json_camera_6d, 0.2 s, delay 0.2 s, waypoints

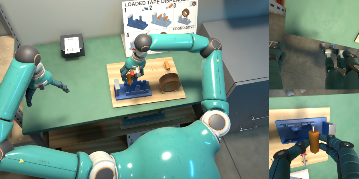R -23 -54 1118, -24 56 80, -95 1 -30, 16, tips 0 -17 145, 12 17 147, -12 17 147. L -343 24 932, -4 54 84, 92 -30 24, 126, tips 0 75 145, 12 -74 147, -12 -74 147. Base. Camera 1038, 4 -54 -84
{"right": {"position": [-0.023, -0.054, 1.118], "rotation": [0.179, 0.831, -0.526, -0.953, 0.015, -0.302], "gripper": 0.016, "thumb": [0.000, -0.017, 0.145], "index": [0.012, 0.017, 0.147], "middle": [-0.012, 0.017, 0.147]}, "left": {"position": [-0.343, 0.024, 0.932], "rotation": [-0.384, -0.784, 0.488, 0.922, -0.301, 0.243], "gripper": 0.126, "thumb": [0.000, 0.075, 0.145], "index": [0.012, -0.074, 0.147], "middle": [-0.012, -0.074, 0.147]}, "base": [0.000, 0.000, 0.000]}

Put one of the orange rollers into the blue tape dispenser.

{"right": {"position": [-0.022, -0.047, 1.130], "rotation": [0.180, 0.831, -0.527, -0.953, 0.015, -0.303], "gripper": 0.002, "thumb": [0.000, -0.001, 0.138], "index": [0.012, 0.004, 0.142], "middle": [-0.012, 0.004, 0.142]}, "left": {"position": [-0.343, 0.024, 0.932], "rotation": [-0.384, -0.784, 0.488, 0.922, -0.301, 0.243], "gripper": 0.126, "thumb": [0.000, 0.075, 0.145], "index": [0.012, -0.074, 0.147], "middle": [-0.012, -0.074, 0.147]}, "base": [0.000, 0.000, 0.000]}
